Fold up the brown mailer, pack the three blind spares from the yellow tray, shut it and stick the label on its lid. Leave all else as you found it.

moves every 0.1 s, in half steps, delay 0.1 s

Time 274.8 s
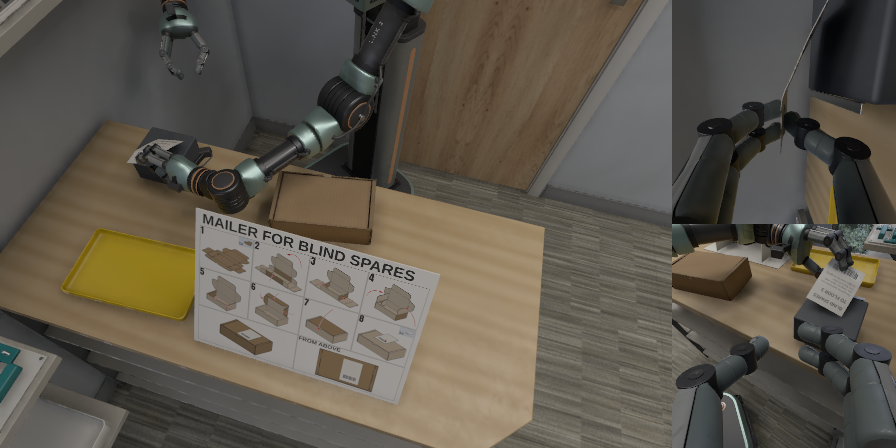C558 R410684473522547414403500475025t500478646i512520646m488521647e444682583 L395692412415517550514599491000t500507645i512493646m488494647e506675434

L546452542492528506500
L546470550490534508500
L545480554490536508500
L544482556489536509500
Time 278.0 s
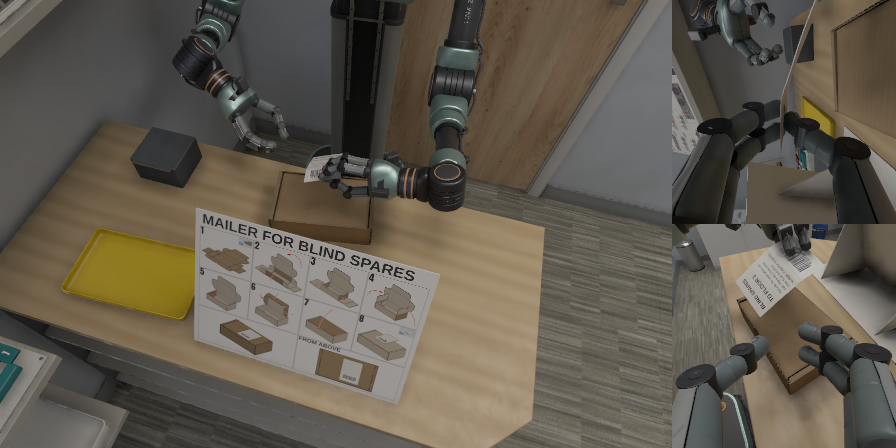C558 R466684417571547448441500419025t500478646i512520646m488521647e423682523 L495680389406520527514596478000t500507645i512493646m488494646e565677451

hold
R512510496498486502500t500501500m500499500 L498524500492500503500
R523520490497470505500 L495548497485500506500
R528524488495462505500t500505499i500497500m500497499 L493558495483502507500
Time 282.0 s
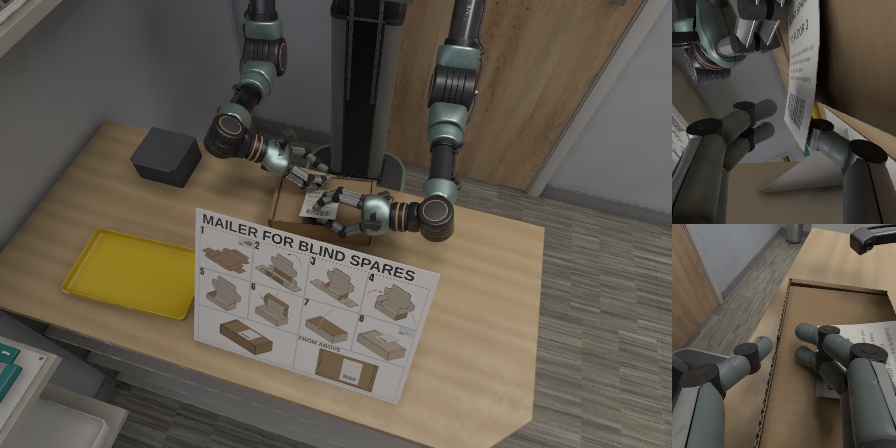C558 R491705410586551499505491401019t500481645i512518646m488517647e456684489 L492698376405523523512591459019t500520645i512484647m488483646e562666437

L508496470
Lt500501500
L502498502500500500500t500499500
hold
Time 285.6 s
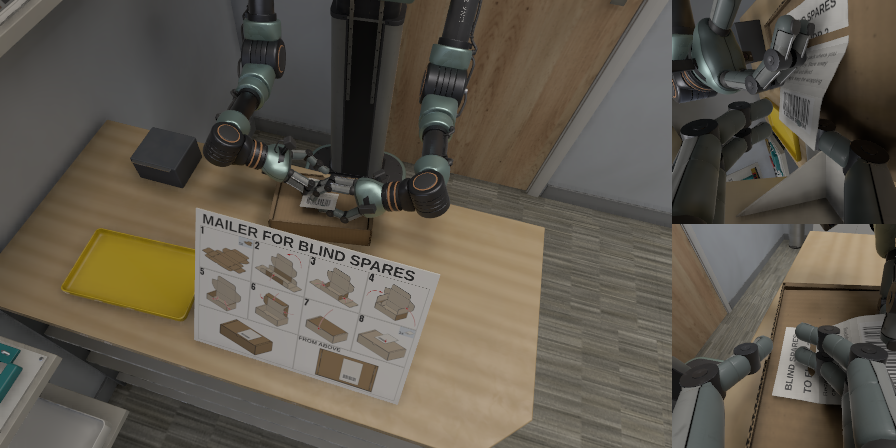C558 R492705408588548503503500400019t500481645i512518646m488517645e455683484 L491699387411541522533589469021t500520646i512482647m488482646e560677451

Rm500502502 Lt500499499
Rm500503502
hold
Rm500504502
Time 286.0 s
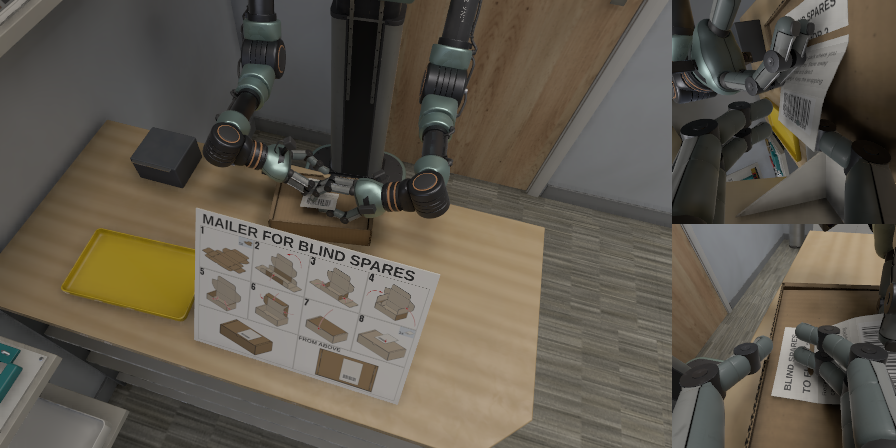C558 R492705408587548503503501400018t500481645i512518646m488516646e455683484 L491699386411541522533589469020t500520645i512482647m488482646e560677451

Rm500505502 L502500498t500500501
L501500494
Rm500505503 L501498492
Rm500506503 L498496490
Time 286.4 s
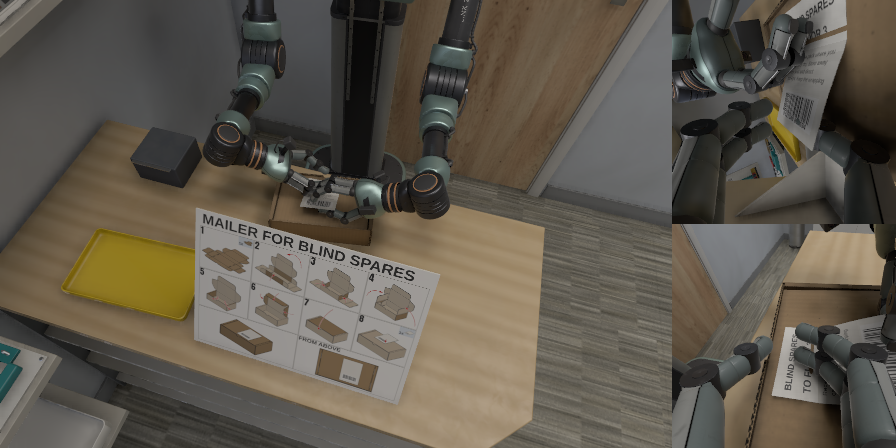C558 R492705408587548503503501400019t500481645i512518646m488516646e455683484 L491699386411541522533589469021t500520646i512482647m488482646e560676450

R501510504 L498496488
L498494486
L498496486t500498499
L500496486
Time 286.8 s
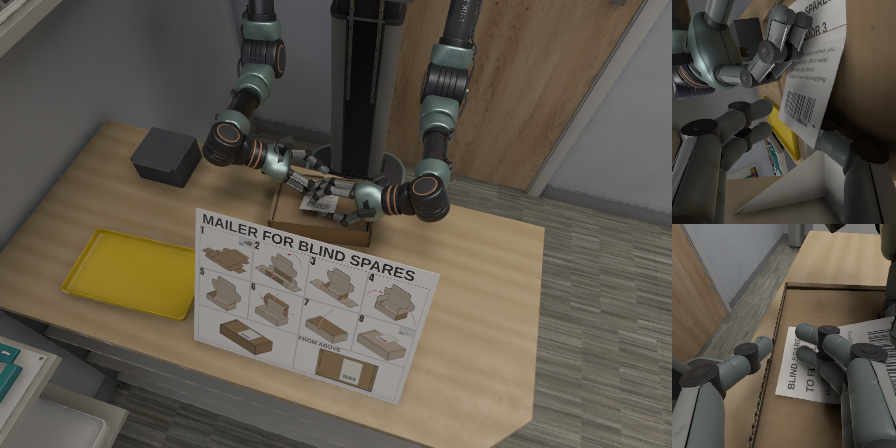C558 R492705408587548503503500400020t500481645i512518646m488519647e455683484 L491699384411541522533589469022t500521646i512482647m488482646e560675449

L500496488t500497499
hold
Rm500500501
Rm500499500 Lt500497499
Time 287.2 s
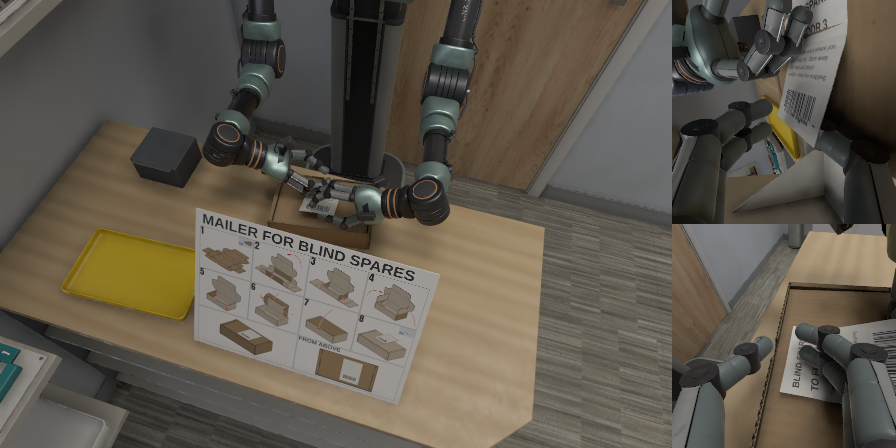C558 R492705408588548503503500400021t500481645i512518646m488521648e455683484 L491700383411540522533589469021t500520646i512482647m488482646e560674447

hold
R501514508m500498500
R501516508m500497500
R502518510
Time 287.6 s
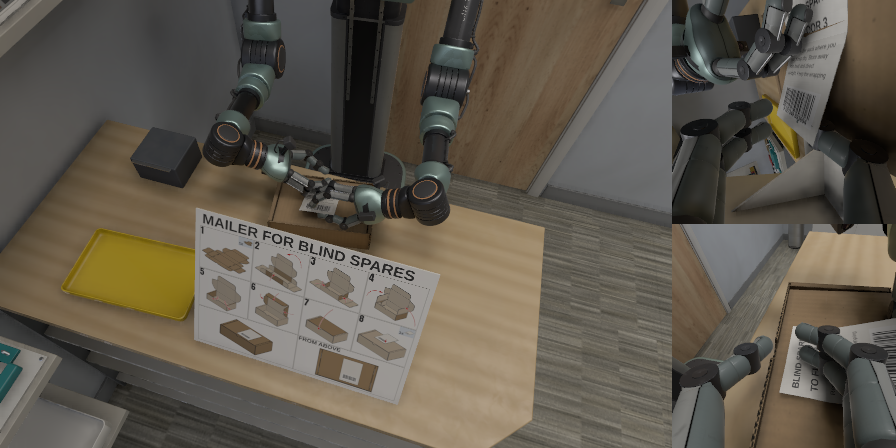C558 R492705408588548503503500400021t500481645i512518646m488522647e455683484 L491699383411541522533589469020t500519646i512482647m488482646e560674447

R502522510m500496499
Rm500495499 L499496494500500500500t500499499
R500522510 L498496490
R500522510m500494499 L500496486
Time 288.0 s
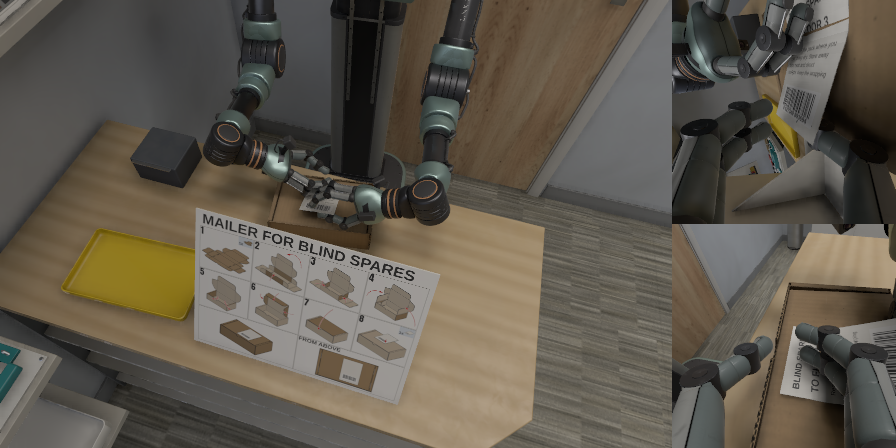C558 R492705408588548502503499400021t500481645i512518646m488522647e455683484 L491699382411541522533589469020t500519645i512482647m488482646e560673447

Rm500493499 L500494484
Rm500492499 L499492482
Rm500491499 L499492480
Rm500491499 L499494480t500498500
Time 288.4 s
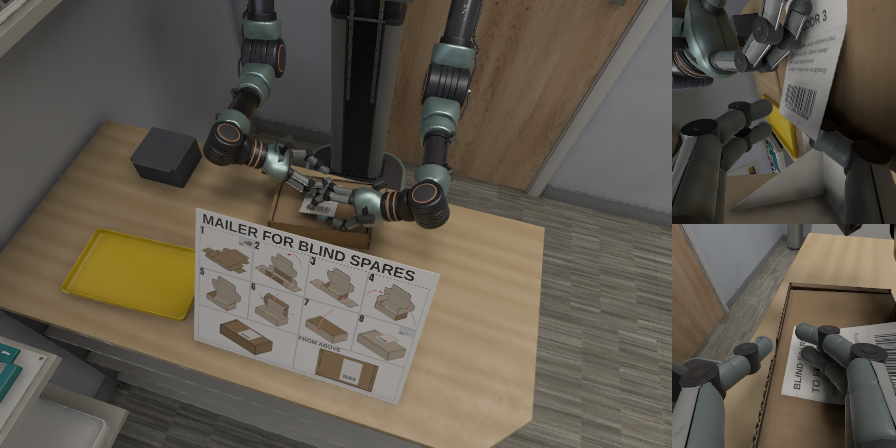C558 R492705408588548502503498400021t500481645i512518646m488521646e455683485 L490699380411540522533589469020t500519645i512482647m488482646e560671444

Rm500491500 L500500488t500501501
L498498490
Rm500492500 L499498492
L499498494
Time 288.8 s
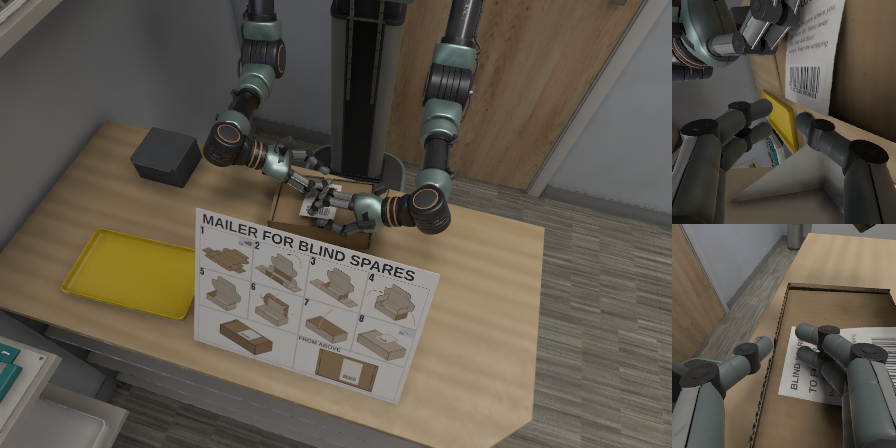C558 R492705408588548502503498400020t500481645i512518646m488519647e455683485 L490699377411540522533589469020t500519646i512482647m488482646e559669441

hold
hold
hold
R499500508m500491498 L536480495
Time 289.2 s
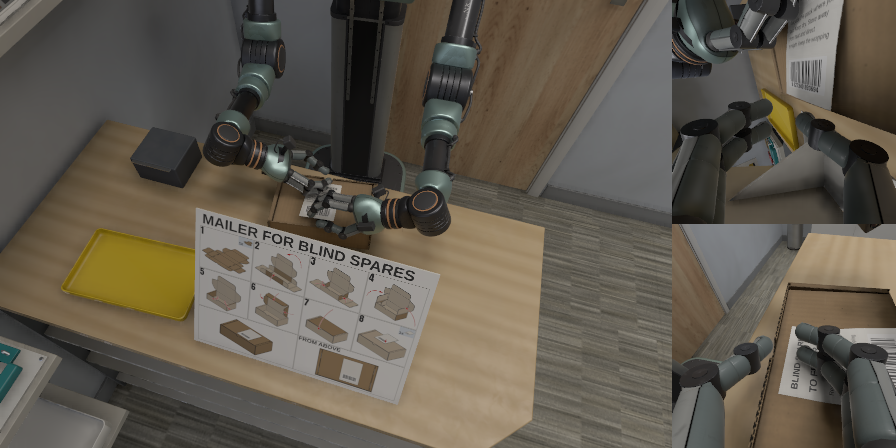C558 R492705408588548502503498400020t500481645i512518646m488519647e455683485 L490699376411540522533589469020t500519646i512482647m488482646e559669441

R498480500505500503500 L571462489502496500500t500504500i500496500m500496500
R498472472490502503500 L586458495510490498500t500507500i500493500m500493500
R495472442476502504500m500502500 L584462505518484497500t500503500i500496500m500497500
R491482431470502503500m500506501 L571470513520478497500t500509500i500490500m500490500
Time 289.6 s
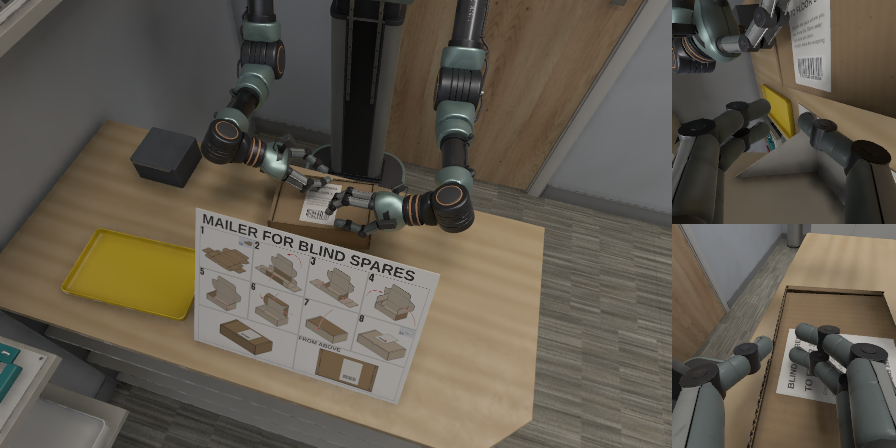C558 R491701404587550499502494400016t500481645i512518646m488511645e454681481 L504692375411541519536590475029t500524646i512478647m488477646e571672443

R489490429468502503500 L559476515522476497500t500503500i500496500m500496500
R490508445472502504500m500504501 L555478516524476496500t500511500i500489500m500489500
R493526469482502503500 L555478514524476496500t500503500i500497500m500497500
R498534486 L557478515523476494500t500510500i500490500m500490500
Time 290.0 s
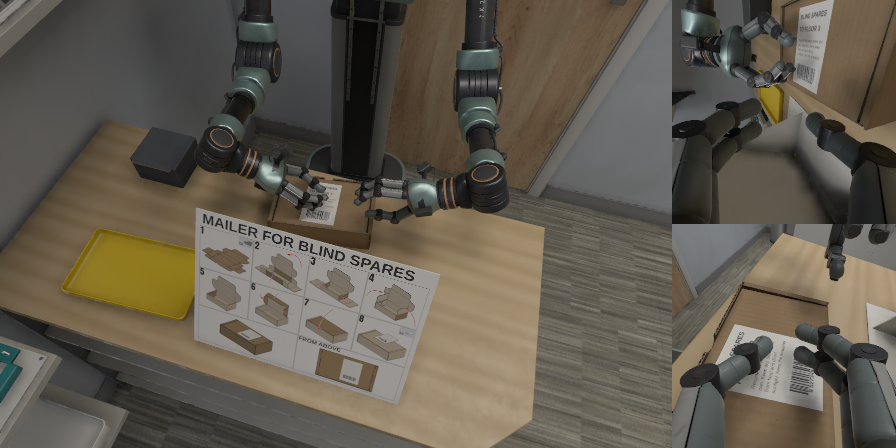C558 R489701390586550489502475403019t500481645i512518646m488517647e453678475 L517687377410541510541591497044t500532646i512470647m488470647e582676450

R500530498 L557478517523476494500t500503500i500497500m500497500
R500518502 L557480516524476496500t500511500i500489500m500489500
R499510504 L555480514524476496500t500503500i500497500m500497500
R498498502 L554480512523476494500t500510500i500490500m500490500
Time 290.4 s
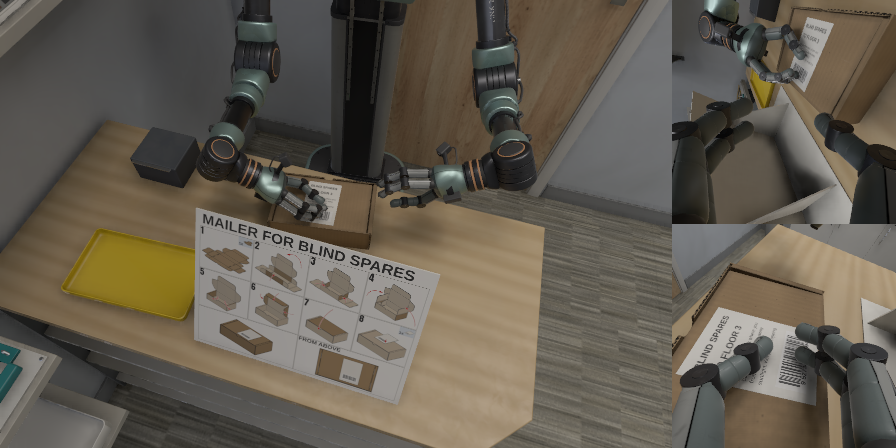C558 R489705389586549487501472404019t500482645i512518646m488517646e453678475 L528683380410544502543588517056t500537646i512464647m488464647e593677455

R502486502 L552482512521476495500t500516500i500484500m500484500
R522484499 L532488509514486498500t500519500i500481500m500480500
R538492498 L511492506
R530510499 Lt500507499i500493499
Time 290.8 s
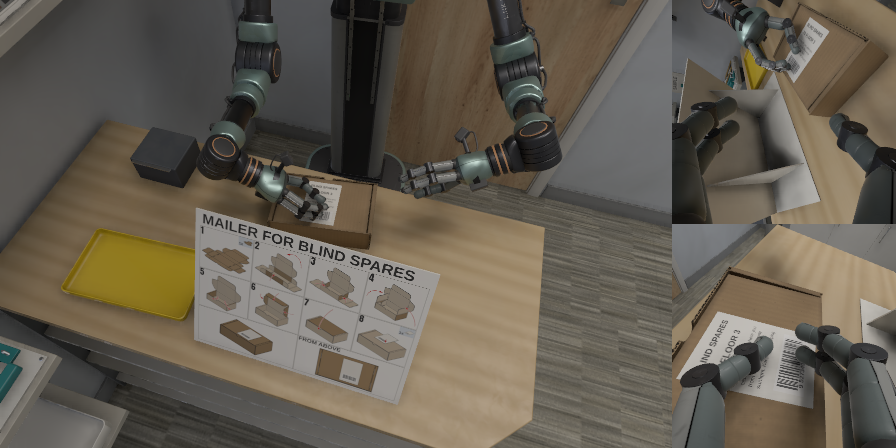C558 R492703388586550487501473404019t500482645i512518646m488518647e456678474 L538680381412547495542583537094t500556646i512445647m488445647e605675459

R510522502
R500516502
hold
R498498502
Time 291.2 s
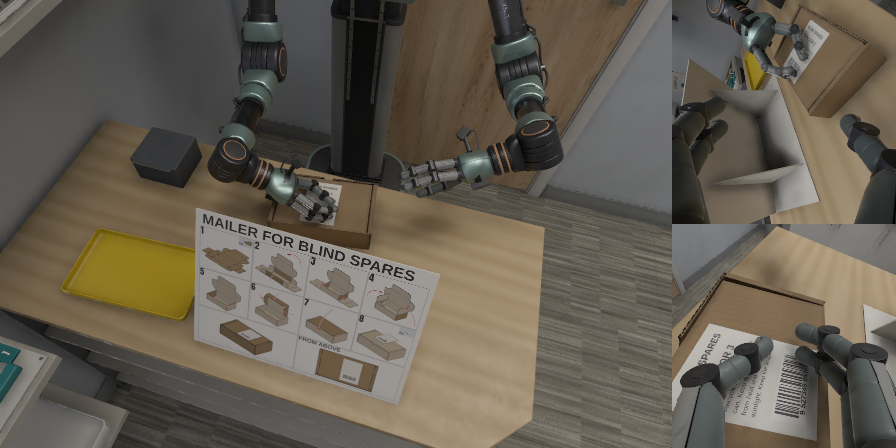C558 R495705388586549487501472404018t500482645i512518646m488518647e457678474 L538680382412547495542583537102t500560645i512441647m488440647e605675459

R499486508
R506486538
R510494567
R507510556
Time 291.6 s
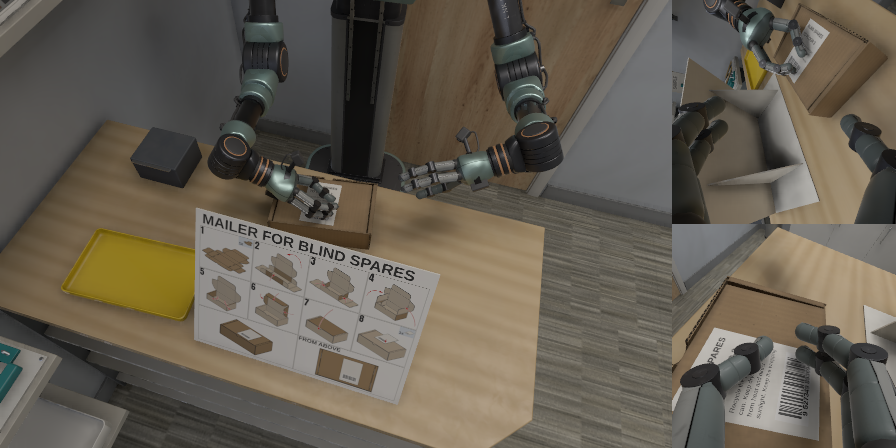C558 R496704393585550487501473404019t500482645i512518646m488518647e459681481 L538680381412547495542583537102t500560645i512441647m488440647e605675459

R501518522
R498516502
R498508498
R498496500
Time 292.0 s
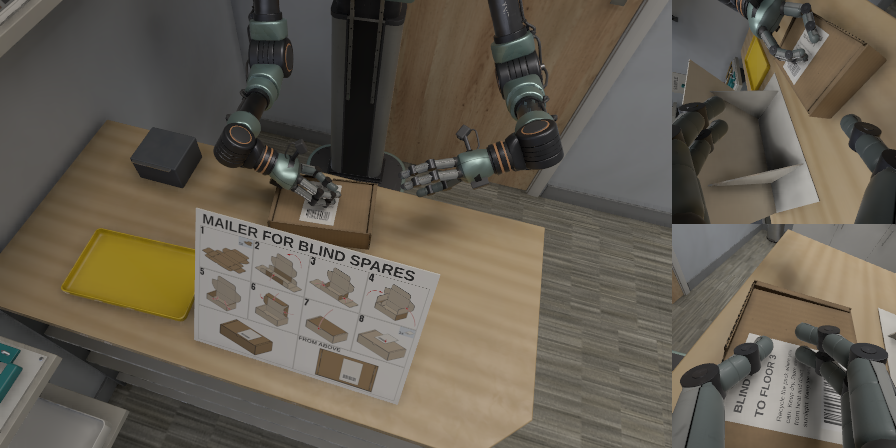C558 R497706398586549487501472404019t500482645i512518646m488518647e460682483 L538680382412547495542583536102t500560645i512441647m488440647e605675459

R492486501
R457484507
R421490514
R437508514
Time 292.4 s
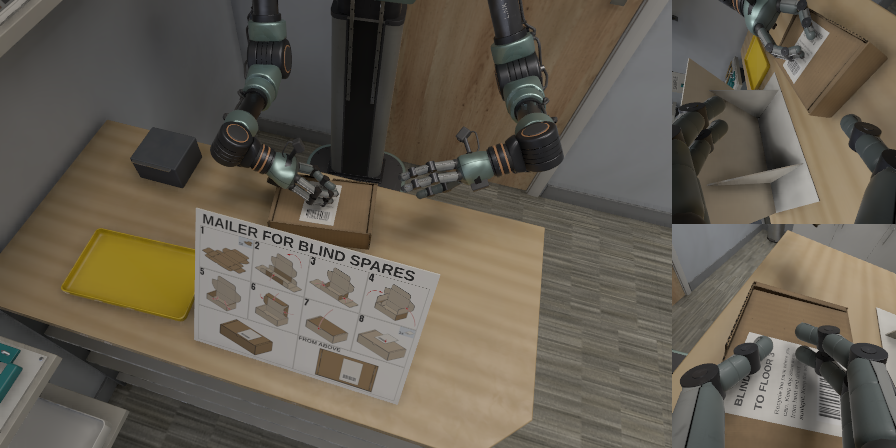C558 R491704398585550487501473404019t500481645i512518646m488518647e453683484 L538680381412547495542583537102t500560645i512441647m488440647e605675459

R473520506
R498518502
R502508502
R502496500
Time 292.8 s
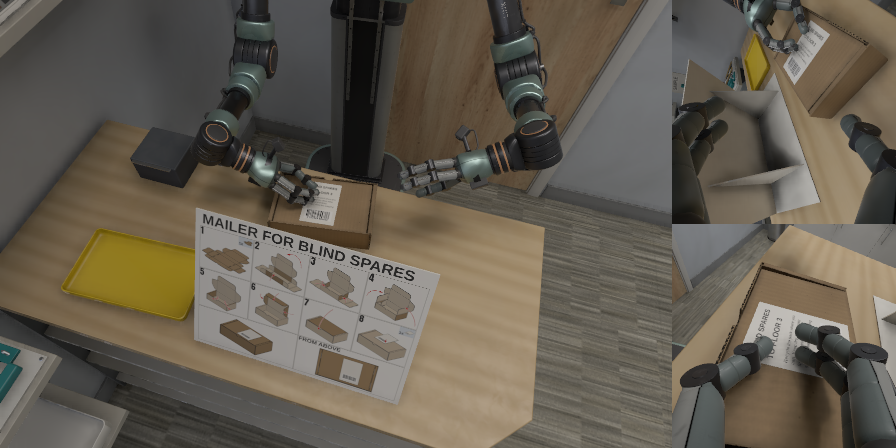C558 R485706399586550487501472404019t500482645i512518646m488517647e450683485 L538680382412547495542583536102t500560645i512441647m488440647e605675459

R501486494
R495484464
R487490439
R489506453
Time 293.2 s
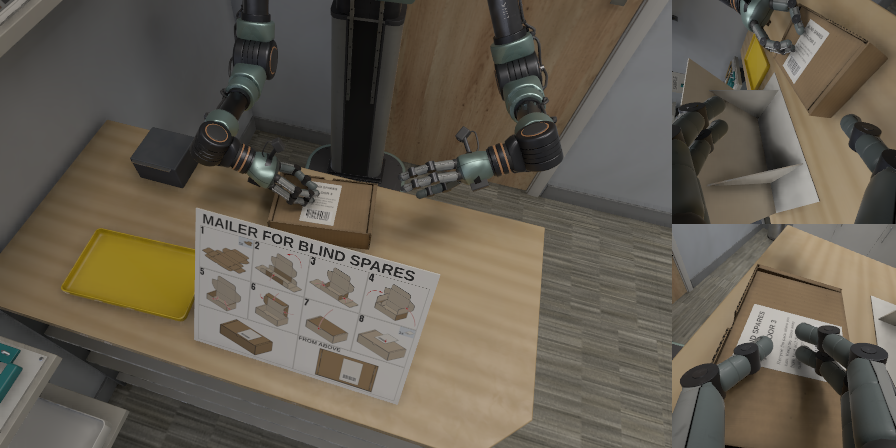C558 R484704394586550487501473404019t500482645i512518646m488518647e449679478 L538680381412547495542583537102t500560645i512441647m488440647e605675459

R495520483
R498518502
R499506504
R499484504
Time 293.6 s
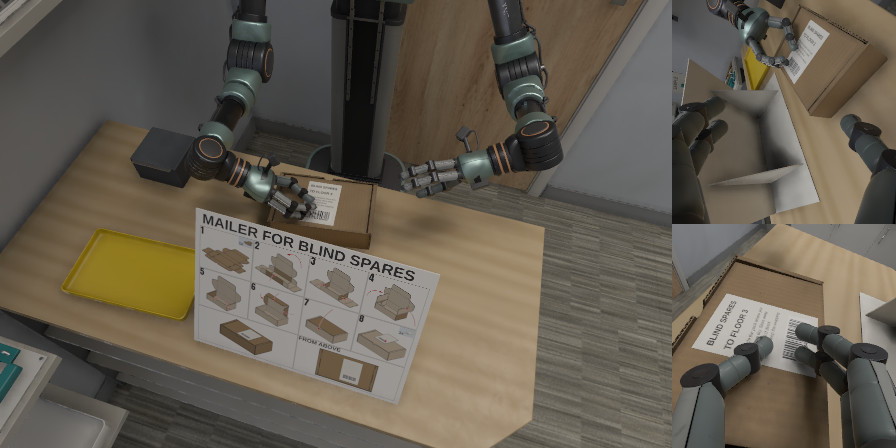C558 R483705390586549487502472404018t500482645i512518646m488517646e448678475 L538680382412547495542583537102t500560645i512441647m488440647e605675459

R498462502
R500464502
hold
hold
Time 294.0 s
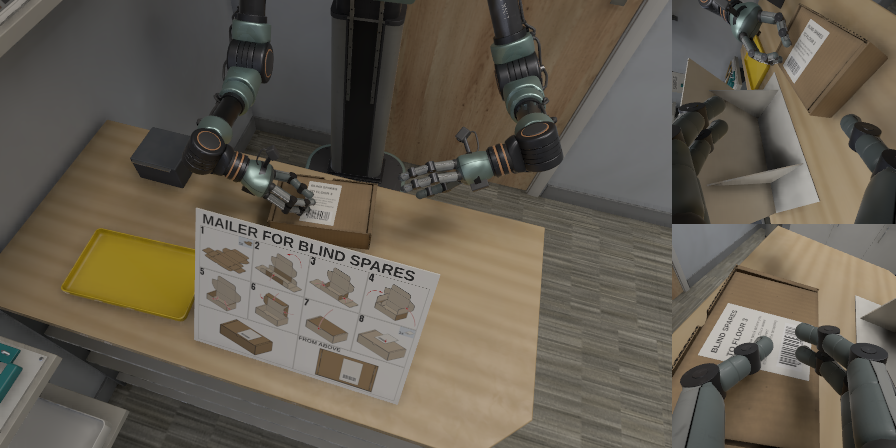C558 R483700390586550487501473404019t500482645i512518646m488518647e448678475 L538680381412547495542583537102t500560645i512441647m488440647e605675459

hold
R472466514500502500500t500495500i500504500m500504500
R446438529502508500500
R433436541506518499500t500488500i500512500m500512500
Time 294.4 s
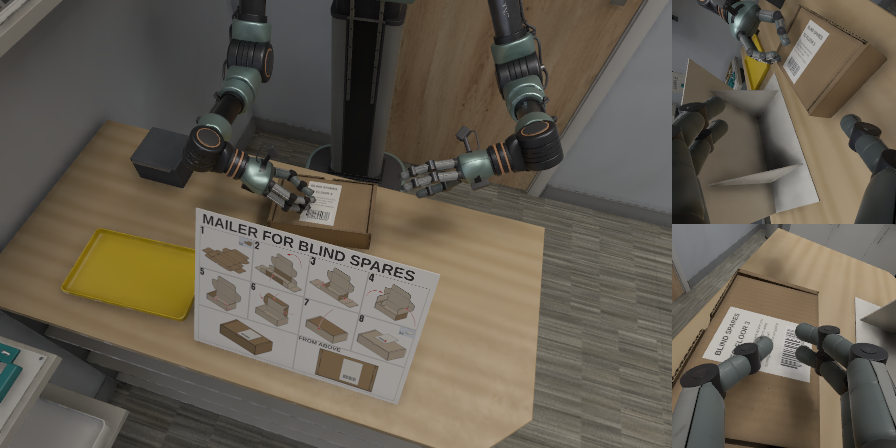C558 R480696391585550486500473404023t500479645i512519646m488519647e444679478 L538680381412547495542583537102t500560645i512441647m488440647e605675459

R437450548512526496500t500497500i500503500m500504500
R441462550513530494500t500491500i500510500m500510500
R446468547513532494500t500497500i500503500m500504500
R448470546516534496500t500489500i500511500m500511500
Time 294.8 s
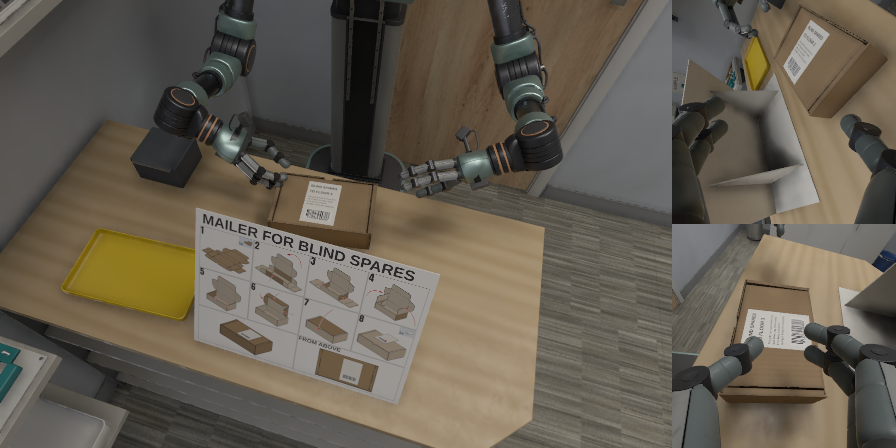C558 R468687399583550476484480403037t500472646i512526647m488526647e435681488 L538680382412547495542583537102t500560645i512441647m488440647e605675459

R448472546516532496500t500497500i500503500m500503500
R448472546513532494500t500490500i500510500m500510500
R448470544513532494500t500497500i500504500m500503500
R450472544514532496500t500489500i500511500m500511500
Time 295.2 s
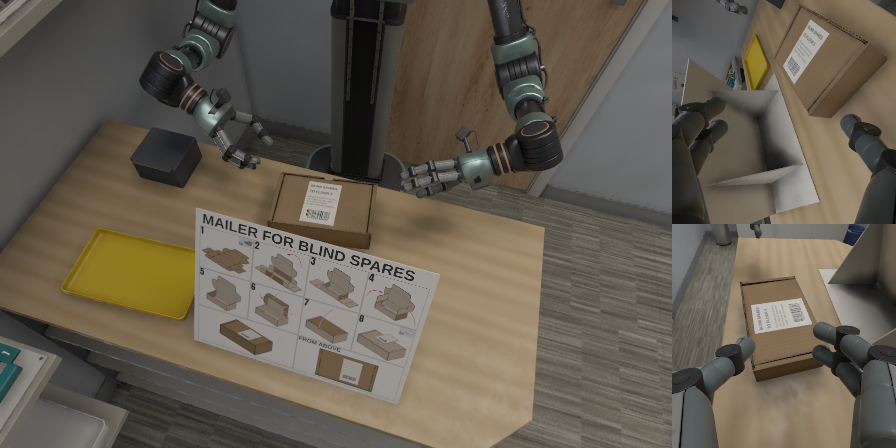C558 R457681408577551461460491409053t500464646i512534647m488534647e418679506 L538680381412547495542583537102t500560645i512441647m488440647e605675459

R454472542514530496500t500484500i500517500m500517500
R472482529508520497500t500477500i500523500m500524500
R492492511t500474500i500524500m500522500
Rt500480500i500522499m500522499
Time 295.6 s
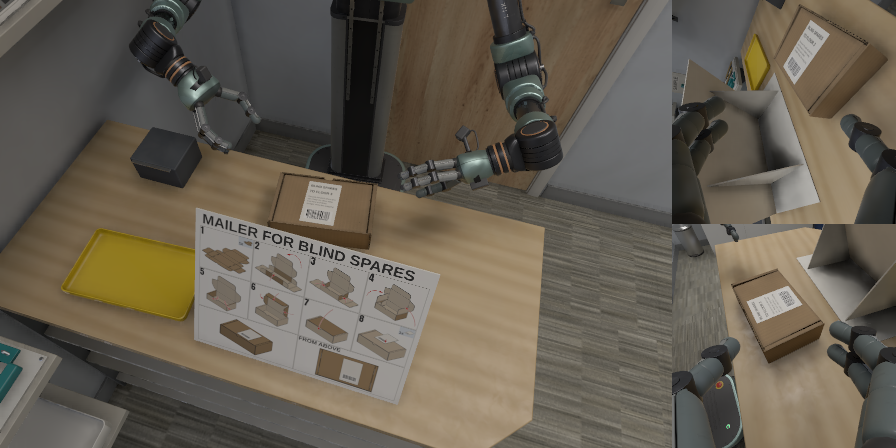C558 R448676416569553451442500418087t500447646i512552647m488552648e400665521 L538680382412547495542583536102t500560645i512441647m488440647e605675459

Rt500489500
Rt500495500
Rt500495499i500502500
Rt500497499
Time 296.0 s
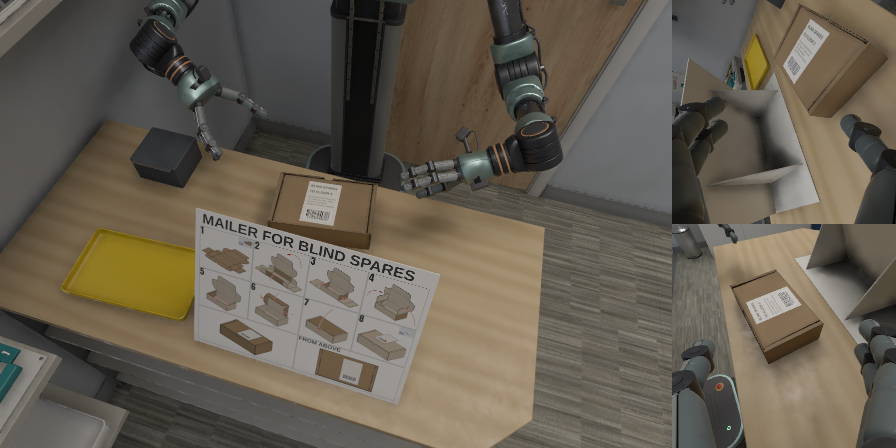C558 R448676416569553451442500419126t500427646i512574646m488574647e399665521 L538680381412547495542583537102t500560645i512441647m488440647e605675459

R501498504
hold
hold
hold
